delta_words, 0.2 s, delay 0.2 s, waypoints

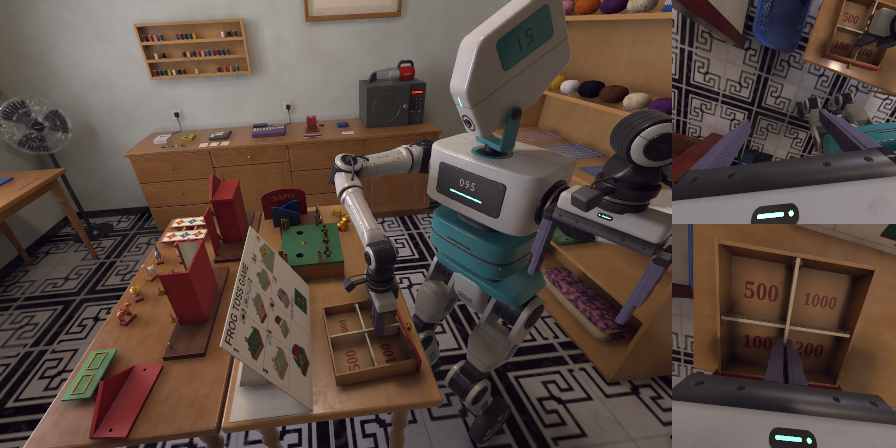R 83 719 589, 0 100 0, -18 0 98, 4. L 390 400 400, 0 100 0, -54 0 84, 128. Base. Camera 759, -2 53 85, 100 5 0

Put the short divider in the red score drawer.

R down 8 tipleft 1 open 11 L left 1
